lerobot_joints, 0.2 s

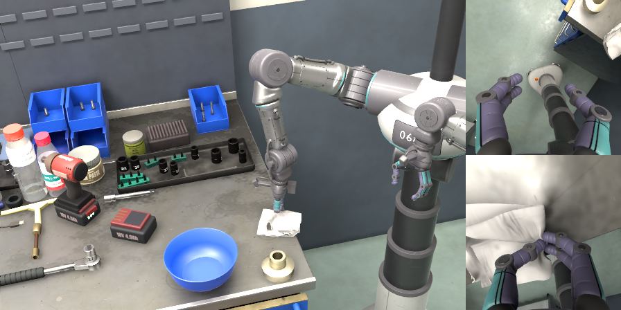R joints 129 40 -6 125 -112 -22 -128, 235 -298 10, 4 -6 -100, -91 -41 -1, 0, tips 0 -3 91, 8 4 94, -8 5 94. L joints 100 26 107 125 95 96 -10, 259 29 232, 23 -13 -97, -35 -94 5, 45, tips 0 29 96, 8 -27 97, -8 -28 97. Torso joints 416. Camera 1176 256 985, -66 -48 -58, -55 83 -7
{"right_j1.pos": 128.7, "right_j2.pos": 39.5, "right_j3.pos": -5.7, "right_j4.pos": 125.0, "right_j5.pos": -112.3, "right_j6.pos": -21.7, "right_j7.pos": -127.8, "right_grip.pos": 0, "right_thumb_x.pos": 0.0, "right_thumb_y.pos": -2.5, "right_thumb_z.pos": 91.4, "right_index_x.pos": 7.6, "right_index_y.pos": 4.5, "right_index_z.pos": 93.8, "right_middle_x.pos": -7.6, "right_middle_y.pos": 5.2, "right_middle_z.pos": 93.9, "left_j1.pos": 100.2, "left_j2.pos": 26.2, "left_j3.pos": 106.5, "left_j4.pos": 124.7, "left_j5.pos": 95.4, "left_j6.pos": 96.4, "left_j7.pos": -10.5, "left_grip.pos": 54, "left_thumb_x.pos": 0.0, "left_thumb_y.pos": 28.9, "left_thumb_z.pos": 95.7, "left_index_x.pos": 7.6, "left_index_y.pos": -27.2, "left_index_z.pos": 96.8, "left_middle_x.pos": -7.6, "left_middle_y.pos": -28.2, "left_middle_z.pos": 96.7, "t1.pos": 415.9}

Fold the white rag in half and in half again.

{"right_j1.pos": 125.6, "right_j2.pos": 28.5, "right_j3.pos": -6.7, "right_j4.pos": 121.4, "right_j5.pos": -90.3, "right_j6.pos": -17.5, "right_j7.pos": -141.7, "right_grip.pos": 0, "right_thumb_x.pos": 0.0, "right_thumb_y.pos": 4.8, "right_thumb_z.pos": 87.8, "right_index_x.pos": 7.6, "right_index_y.pos": -2.5, "right_index_z.pos": 91.2, "right_middle_x.pos": -7.6, "right_middle_y.pos": -2.5, "right_middle_z.pos": 91.1, "left_j1.pos": 100.2, "left_j2.pos": 26.2, "left_j3.pos": 106.5, "left_j4.pos": 124.8, "left_j5.pos": 95.5, "left_j6.pos": 96.4, "left_j7.pos": -10.4, "left_grip.pos": 55, "left_thumb_x.pos": 0.0, "left_thumb_y.pos": 28.9, "left_thumb_z.pos": 95.6, "left_index_x.pos": 7.6, "left_index_y.pos": -27.5, "left_index_z.pos": 96.8, "left_middle_x.pos": -7.6, "left_middle_y.pos": -28.5, "left_middle_z.pos": 96.7, "t1.pos": 416.0}
